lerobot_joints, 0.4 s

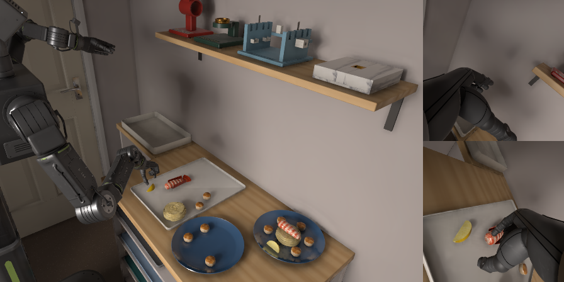R joints 13 20 -44 102 -1 -66 21, 467 -73 85, 9 -18 -98, 91 42 1, 28, tips 13 12 105, 13 67 106, 5 36 62, -8 34 55, -17 33 50. L joints 141 63 -109 143 -125 81 -11, 468 181 605, 76 -54 -36, -54 -84 11, 81, tips 13 10 103, 18 -89 104, 3 -89 105, -11 -90 102, -24 -88 86. Torso joints 876. Base. Camera -47 -1069 903, 57 66 -49, 76 -64 3
{"right_j1.pos": 12.5, "right_j2.pos": 19.9, "right_j3.pos": -44.3, "right_j4.pos": 102.3, "right_j5.pos": -1.0, "right_j6.pos": -65.7, "right_j7.pos": 21.0, "right_grip.pos": 34, "right_thumb_x.pos": 12.9, "right_thumb_y.pos": 11.6, "right_thumb_z.pos": 104.6, "right_index_x.pos": 12.5, "right_index_y.pos": 67.2, "right_index_z.pos": 105.8, "right_middle_x.pos": 5.4, "right_middle_y.pos": 36.4, "right_middle_z.pos": 62.0, "right_ring_x.pos": -8.0, "right_ring_y.pos": 34.0, "right_ring_z.pos": 55.4, "right_little_x.pos": -17.4, "right_little_y.pos": 33.0, "right_little_z.pos": 50.2, "left_j1.pos": 140.6, "left_j2.pos": 63.3, "left_j3.pos": -108.9, "left_j4.pos": 143.2, "left_j5.pos": -124.6, "left_j6.pos": 81.0, "left_j7.pos": -10.7, "left_grip.pos": 100, "left_thumb_x.pos": 12.6, "left_thumb_y.pos": 10.3, "left_thumb_z.pos": 103.3, "left_index_x.pos": 17.8, "left_index_y.pos": -89.0, "left_index_z.pos": 104.3, "left_middle_x.pos": 3.3, "left_middle_y.pos": -89.5, "left_middle_z.pos": 105.3, "left_ring_x.pos": -10.6, "left_ring_y.pos": -90.1, "left_ring_z.pos": 102.1, "left_little_x.pos": -23.6, "left_little_y.pos": -87.9, "left_little_z.pos": 85.7, "t1.pos": 875.8, "forward.pos": 0.0, "left.pos": 0.0, "turn_left.pos": 0.0}

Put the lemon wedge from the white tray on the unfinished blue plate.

{"right_j1.pos": 15.8, "right_j2.pos": 14.4, "right_j3.pos": -47.9, "right_j4.pos": 92.1, "right_j5.pos": 1.6, "right_j6.pos": -59.0, "right_j7.pos": 17.4, "right_grip.pos": 34, "right_thumb_x.pos": 13.0, "right_thumb_y.pos": 10.9, "right_thumb_z.pos": 104.6, "right_index_x.pos": 12.5, "right_index_y.pos": 67.1, "right_index_z.pos": 105.8, "right_middle_x.pos": 5.4, "right_middle_y.pos": 36.5, "right_middle_z.pos": 61.2, "right_ring_x.pos": -8.0, "right_ring_y.pos": 34.0, "right_ring_z.pos": 55.4, "right_little_x.pos": -17.3, "right_little_y.pos": 33.0, "right_little_z.pos": 50.4, "left_j1.pos": 140.6, "left_j2.pos": 63.3, "left_j3.pos": -108.8, "left_j4.pos": 143.2, "left_j5.pos": -124.5, "left_j6.pos": 81.0, "left_j7.pos": -10.7, "left_grip.pos": 100, "left_thumb_x.pos": 12.6, "left_thumb_y.pos": 10.3, "left_thumb_z.pos": 103.3, "left_index_x.pos": 17.8, "left_index_y.pos": -89.0, "left_index_z.pos": 104.3, "left_middle_x.pos": 3.3, "left_middle_y.pos": -89.5, "left_middle_z.pos": 105.3, "left_ring_x.pos": -10.6, "left_ring_y.pos": -90.1, "left_ring_z.pos": 102.1, "left_little_x.pos": -23.6, "left_little_y.pos": -87.9, "left_little_z.pos": 85.7, "t1.pos": 875.8, "forward.pos": 0.0, "left.pos": 0.0, "turn_left.pos": 0.0}
